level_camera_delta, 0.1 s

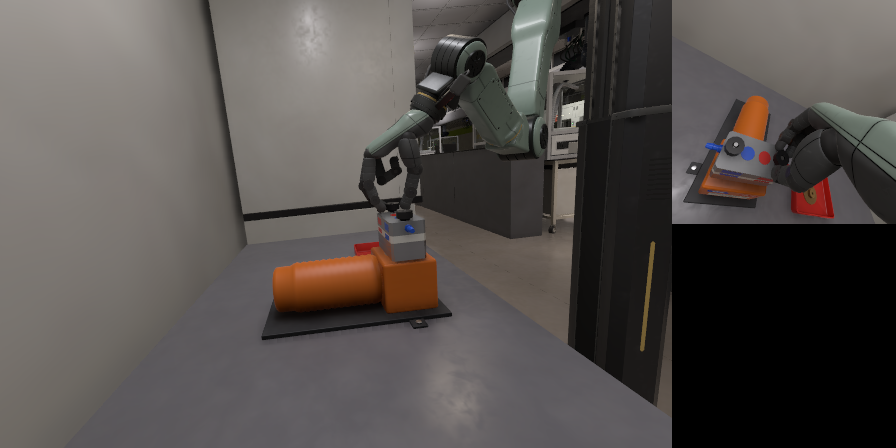R 100 77 565, 1 100 0, -97 1 24, 24, tips 19 35 149, 31 78 150, 7 78 150, -13 52 67. Camera 260, -2 19 98, 100 10 0

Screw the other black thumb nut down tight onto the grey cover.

R499499501499461501501t500500500m500501500r500500501
